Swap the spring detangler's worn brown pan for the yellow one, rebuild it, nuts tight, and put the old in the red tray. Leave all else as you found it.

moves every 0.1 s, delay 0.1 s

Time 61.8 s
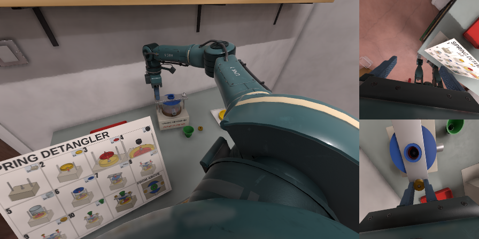C541 R467601399500600500538500408025e525537352 L376548250500600499563500578110e389505177 E449541

R500500500501445500500
R500500500501445501500
R500500501501445501500
R500500501501445501500
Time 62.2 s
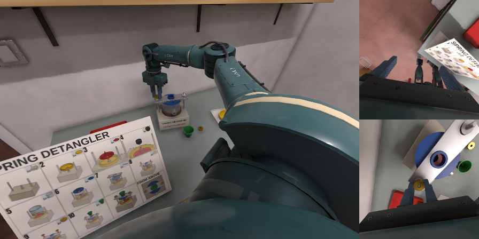C541 R467601399500600500594500466025e525538352 L376548250500600499563500578110e389505177 E449541

R500500501501444501500
R500500500501444501500
R500500500500445501500
R500500500500445500500e499499500
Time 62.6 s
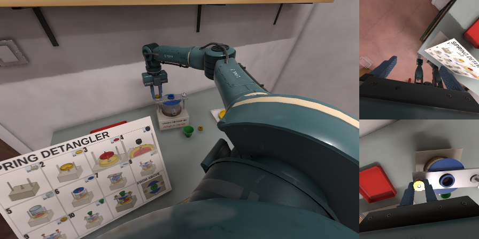C541 R467601399500600500588500548025e525539352 L376548250500600499563500578110e389505177 E449541

R500500500500445501500
R500500500500445501500
R500500500501444500500
R500500500500444500500
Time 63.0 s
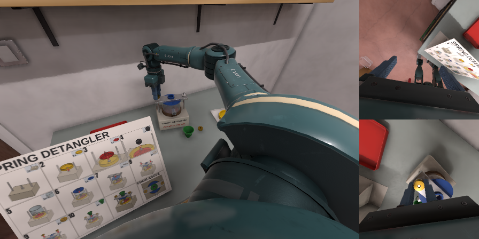C541 R467600399500600500524500597025e525539352 L376548250500600499563500578110e389505177 E449541

R500500500500445501500
R500500500501445501500e502497500
R500500500500445500500
R500500500500445500500
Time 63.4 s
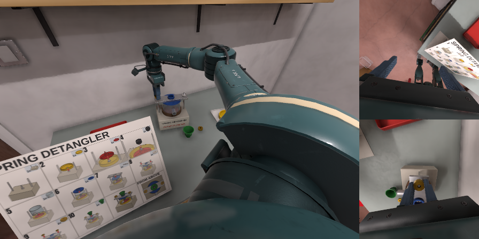C541 R467600399500600500444500583025e525539352 L376548250500600499563500578110e389505177 E449541

R500500500501445501500
R500500500501445500500
R500500500501444500500
R500500500500444501500
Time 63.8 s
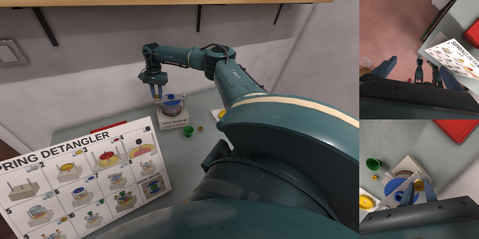C541 R467600399500600500401500514025e525540352 L376548250500600499563500578110e389505177 E449541

R500500500500449500500
R500500500500468500500
hold
hold
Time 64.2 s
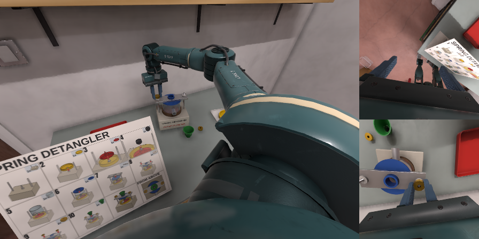C541 R467600399500600500415500447025e525541352 L376548250500600499563500578110e389505177 E449541

R500500500500500501500
hold
hold
R500500500500503500510
